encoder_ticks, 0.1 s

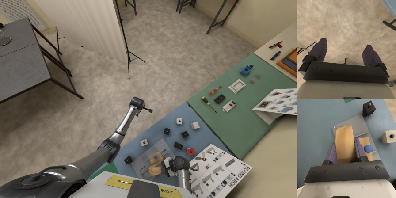R joints -41 0 -3 111 40 -99 55, 41 -103 983, -43 65 -63, 84 55 -1, 40. L joints 7 -1 -17 86 3 -92 85, 431 123 984, 1 -2 -100, -93 37 -2, 94. Torso joints 679. Base. Head 10 68. Camera 216 10 1803, 37 7 -93, 17 -98 0
1586,2043,2017,3306,2506,921,2676,40,2130,2041,1856,3030,2078,997,3018,94,679,0,0,2048,2162,2822

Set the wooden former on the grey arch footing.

1616,2065,1964,3260,2473,911,2643,30,2130,2041,1856,3029,2078,997,3018,94,679,0,0,2048,2162,2822
